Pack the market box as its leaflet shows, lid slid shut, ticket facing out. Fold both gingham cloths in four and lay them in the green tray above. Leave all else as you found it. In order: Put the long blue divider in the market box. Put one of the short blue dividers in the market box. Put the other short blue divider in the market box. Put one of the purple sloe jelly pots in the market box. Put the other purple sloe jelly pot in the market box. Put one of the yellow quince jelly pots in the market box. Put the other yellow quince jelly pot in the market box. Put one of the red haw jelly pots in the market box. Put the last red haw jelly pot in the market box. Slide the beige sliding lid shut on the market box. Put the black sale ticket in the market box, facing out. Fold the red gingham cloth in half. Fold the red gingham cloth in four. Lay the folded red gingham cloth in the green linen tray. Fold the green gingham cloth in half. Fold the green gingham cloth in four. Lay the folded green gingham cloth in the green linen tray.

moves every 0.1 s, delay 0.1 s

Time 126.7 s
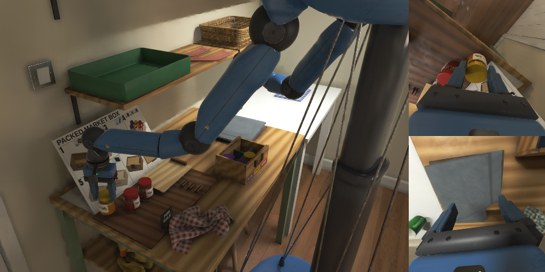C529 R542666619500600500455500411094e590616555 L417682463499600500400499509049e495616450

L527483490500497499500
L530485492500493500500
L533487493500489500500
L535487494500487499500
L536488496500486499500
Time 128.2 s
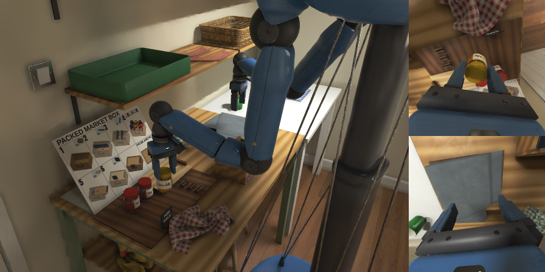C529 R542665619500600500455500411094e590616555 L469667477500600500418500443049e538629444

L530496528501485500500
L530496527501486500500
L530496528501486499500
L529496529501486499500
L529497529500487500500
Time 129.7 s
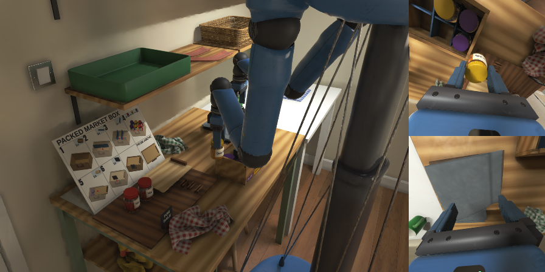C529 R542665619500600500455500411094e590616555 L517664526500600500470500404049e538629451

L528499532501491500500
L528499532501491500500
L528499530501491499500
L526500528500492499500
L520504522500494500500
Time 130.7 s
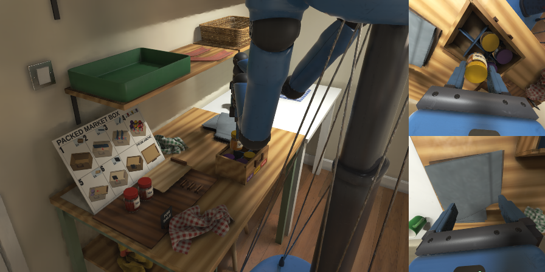C529 R542665619500600500455500411094e590616555 L537668549500600500493500400049e540625470

L500499500
hold
L500500500
L500501500
L500503500
L500506500
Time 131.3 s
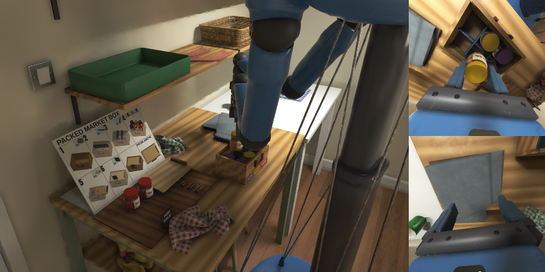C529 R542666619500600500455500411094e590616555 L537668549500600500493500400049e540625470

L501510500
L501512500
L501512500
L500513500
L500514500
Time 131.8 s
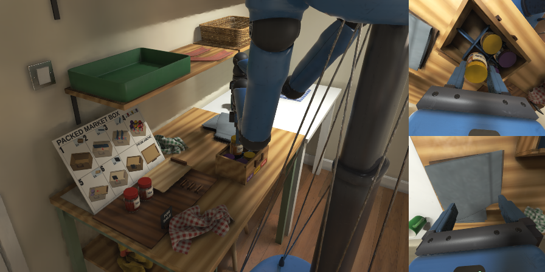C529 R542666619500600500455500411094e590616555 L537674549500600500493500400049e540625470

L500514500
L500513500
L500512499
L500512499
L500512499
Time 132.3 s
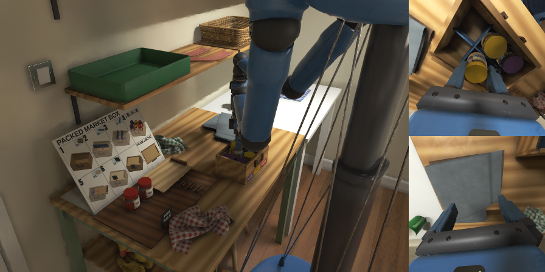C529 R542666619500600500455500411094e590616555 L537682549500600500493500400049e540625469

L500511500
L500509500
L500506500
L501504500
L501502500
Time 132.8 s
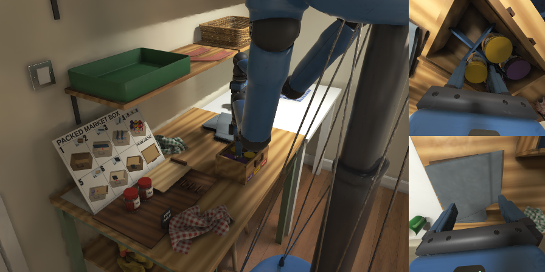C529 R542666619500600500455500411094e590616555 L537689549500600500493500400049e540625469

hold
hold
L500500500500500500514
L500500500500500500505
hold
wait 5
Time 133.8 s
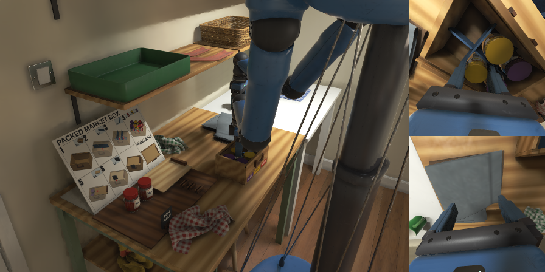C529 R542665619500600500455500411094e590616555 L537689549500600500493500400049e540625469

hold
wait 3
L500498499
L500495499
L500492500
L500488500
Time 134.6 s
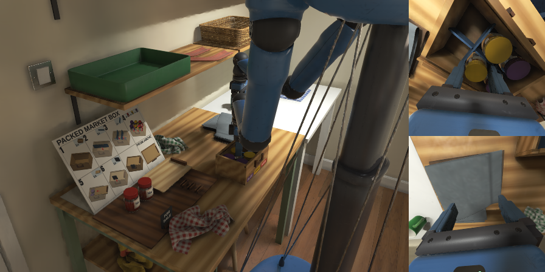C529 R542665619500600500455500411094e590616555 L537688549500600500493500400054e540625469

L500484500
L500482500
L500485500
L500490500
L500495500
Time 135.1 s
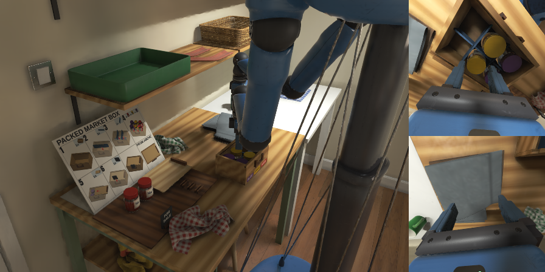C529 R542665619500600500455500411094e590616555 L537680549500600500493500400054e540625469

L500498500
hold
hold
L495500496500502500505
L489500492500504500503
L481500486500506500500
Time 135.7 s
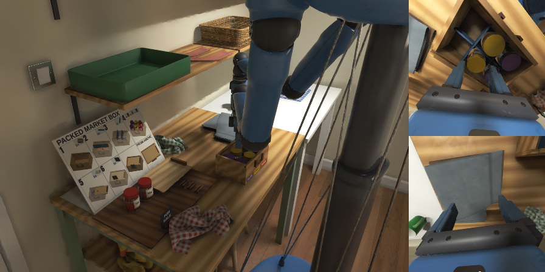C529 R542665619500600500455500411094e590616555 L537679548500600500492500400054e540625469

L474500481500508500504
L470500478500510500500
L468500477500511500503
L467500476500511500500
L468500476499511500500
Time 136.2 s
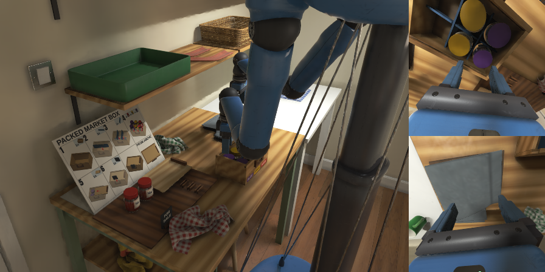C529 R542665619500600500455500411094e590616555 L522679538500600500475500403060e538627460

L467500477499512501500
L467501477500512501500
L466501478500512501500
L466502478500513500505
L466502479500514500500
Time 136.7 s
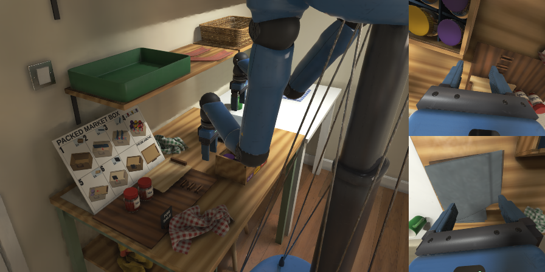C529 R542665619500600500455500411094e590616555 L504680525500600500454500411060e537628452

L466503480500514501500
L465503479499514501500
L465503479499514501500
L466503480500513501500
L466502480500513500500
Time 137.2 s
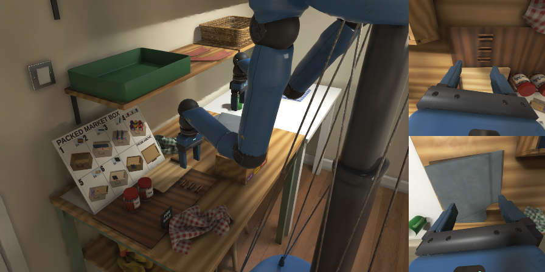C529 R542665619500600500455500411094e590616555 L485681513500600500432500427065e534628451

L465502479500514500500
L466503479500514501503
L467502480499512501500
L468502481499510501500
L471501483500506501500
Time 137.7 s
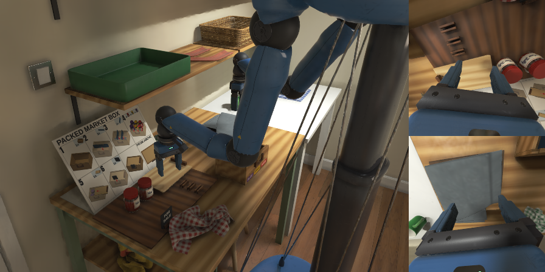C529 R542665619500600500455500411094e590616555 L466683501500600500416500446065e528628452

L474500485500503501503
L476501486500502500496
L477501486500500500495
L480502488
L483505491
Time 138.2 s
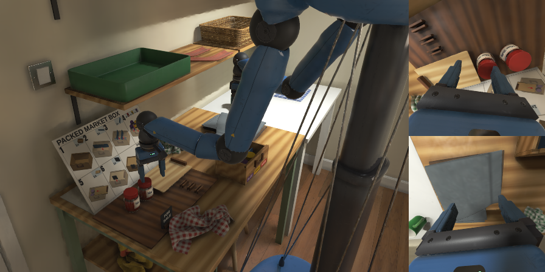C529 R542665619500600500455500411094e590616555 L451684492500600501412501452063e521626453

L490509494
L496510497
L499509499
L500506500500500500503
L500503500
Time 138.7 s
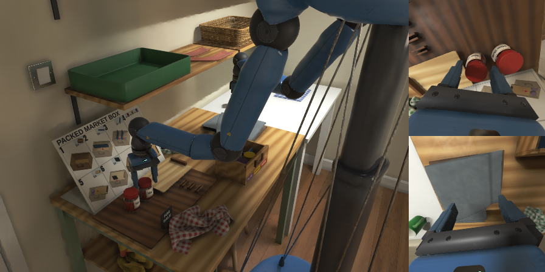C529 R542665619500600500455500411094e590616555 L446688489500600500412500452063e518625454

hold
hold
L500500500500500500497
hold
hold
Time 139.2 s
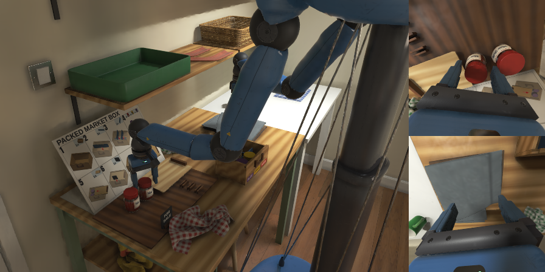C529 R542665619500600500455500411094e590616555 L446689490500600500412500452066e517625454

L501499500500500500460
L500499500500500500460
L500500500500500500460
L500500500500500501490
L500500500500500501490
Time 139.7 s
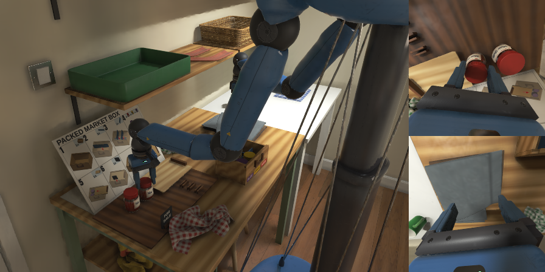C529 R542665619500600500455500411094e590616555 L446689490500600500412500452049e517625454

L500500500500500500490
hold
hold
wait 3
L500496500
L501493499
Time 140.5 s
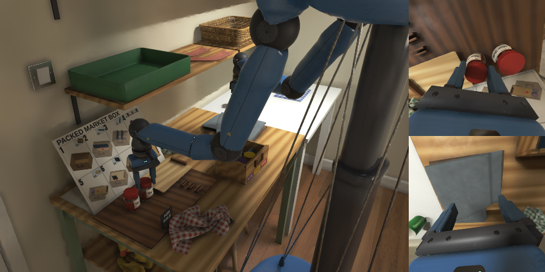C529 R542665619500600500455500411094e590616555 L446689490500600500412500452049e517625454

L506489499
L512486499
L520486498
L526488498
L530488503500501500500
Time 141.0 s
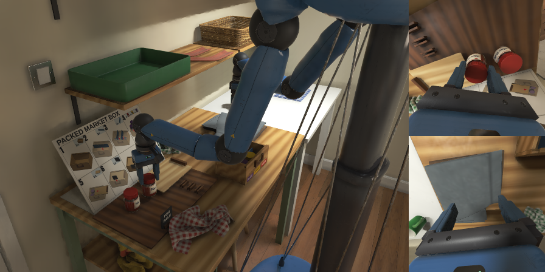C529 R542666619500600500455500411094e590616555 L451683489500600500412500452049e522627452

L531486509500502500500
L531485514500503500500
L531484518500503499500
L531483519500503499500
L531483520500503500500
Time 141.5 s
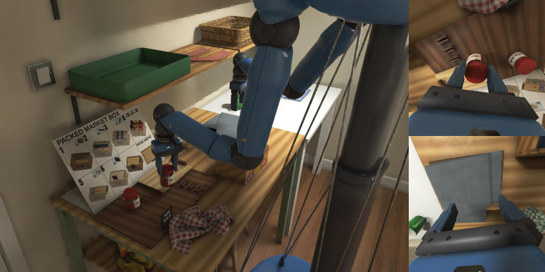C529 R542665619500600500455500411094e590616555 L468676495500600500411500455049e533628448

L532484520500503500500
L532485520500503499500
L532488521500504499500
L532491522501504500500
L533492523501503500500
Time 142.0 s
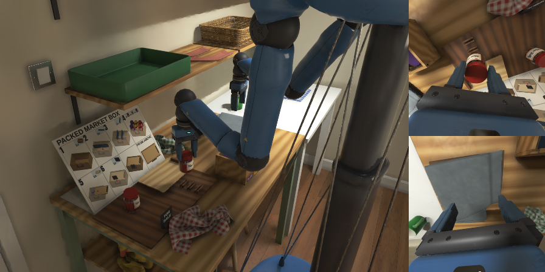C529 R542665619500600500455500411094e590616555 L486668506500600499408499461049e536629448

L533493523500503499500
L533494524500503499500
L532495525500503500500
L530497526501503500500
L529498528501503499500
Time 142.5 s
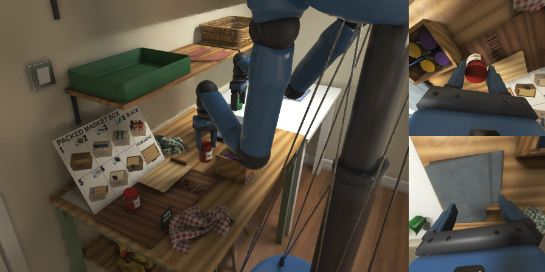C529 R542665619500600500455500411094e590616555 L504665519499600499406499467049e537629450

L529499529500502499500
L529499529500502500500
L529499529501503500500
L529498529501503500500
L529498529500503500500
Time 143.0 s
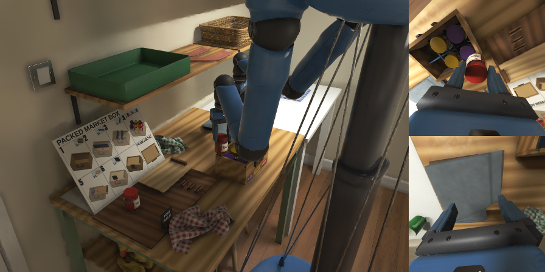C529 R542666619500600500455500411094e590616555 L520664535499600500404499472049e537627460

L529499529
L528499529501502499500
L528498528501503499500
L528499527500503500500
L526501525500502500500
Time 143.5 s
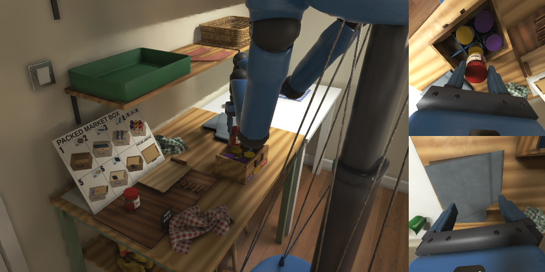C529 R542666619500600500455500411094e590616555 L536664551500600500403500476049e540623474

L519504519501502500500
L512506513
L506506506
L502505501
L500503499
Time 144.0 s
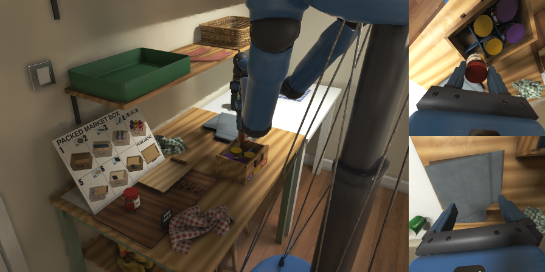C529 R542666619500600500455500411094e590616555 L545667561499600500402499479049e543620482

hold
hold
L500501500
L500503500
L500506499
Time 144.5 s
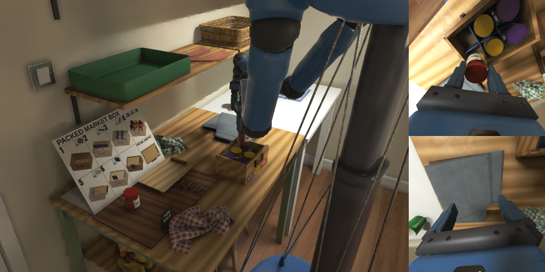C529 R542666619500600500455500411094e590616555 L545669561500600500402500479049e543620481

L500509499
L500512499
L500513500
L500513500
L500513500
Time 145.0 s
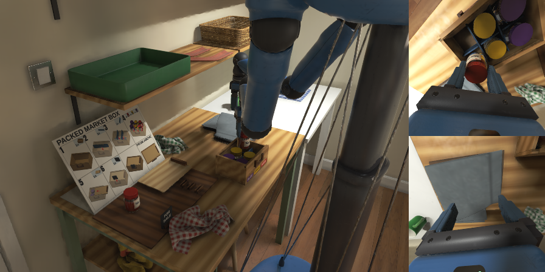C529 R542665619500600500455500411094e590616555 L545676561500600500402500479049e542620481

L500513500
L500513500
L501512500
L501512500
L500512499
